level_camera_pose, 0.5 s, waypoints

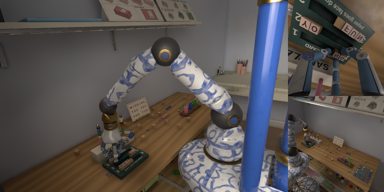R -181 509 672, -3 100 -3, -64 -4 -76, 30, tips 0 -23 146, 20 12 147, -20 11 146. Base. Camera 546, -3 32 95, 100 9 0
R455627418497600497436496424030t500500500i500500500m500500500 B500500500

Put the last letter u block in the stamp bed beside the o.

R459620422496600497436495423032i501501500m499501500
